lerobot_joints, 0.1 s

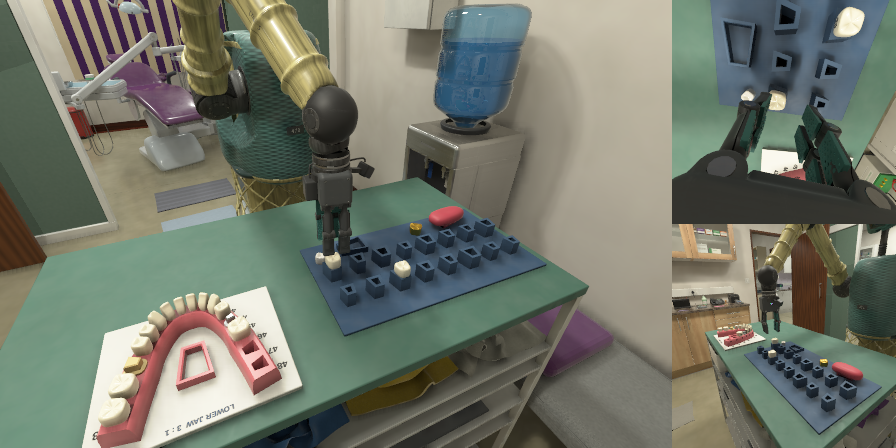R joints 141 4 14 97 -17 -46 122, 776 -135 116, 0 -1 -100, 98 -21 0, 43. Torso joints 603. Base. Camera 1250 -351 478, -76 36 -54, 44 90 -2
{"j1.pos": 141.2, "j2.pos": 4.1, "j3.pos": 13.8, "j4.pos": 97.5, "j5.pos": -16.8, "j6.pos": -46.3, "j7.pos": 122.2, "grip.pos": 39, "t1.pos": 603.5, "forward.pos": 0.0, "left.pos": 0.0, "turn_left.pos": 0.0}

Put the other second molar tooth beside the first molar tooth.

{"j1.pos": 140.4, "j2.pos": 3.7, "j3.pos": 15.5, "j4.pos": 98.8, "j5.pos": -18.6, "j6.pos": -44.6, "j7.pos": 118.3, "grip.pos": 39, "t1.pos": 603.5, "forward.pos": 0.0, "left.pos": 0.0, "turn_left.pos": 0.0}
